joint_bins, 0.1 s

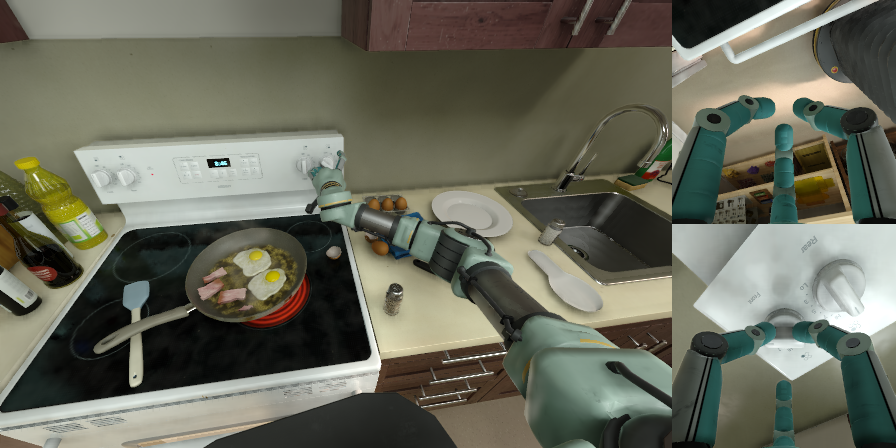R joints 65 23 -70 73 5 -63 80, 810 -183 254, 98 -13 -15, 18 29 94, 52, tips 0 -17 147, 15 9 147, -58 33 147. L joints 135 83 -117 134 -116 123 -81, 299 381 286, 0 0 -100, 0 -100 0, 20, tips 0 18 147, 15 -9 147, -15 -9 147. Torso joints 462. Base. Head -15 40. Camera 108 -21 648, 74 -21 -65, -27 -96 0

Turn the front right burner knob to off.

129 128 126 126 128 130 129 93 128 128 128 128 128 128 128 128 128 128 128 128 128 128 128 128 35 128 128 128 128 128 128 128 128 128 128 128 128 128 128 128
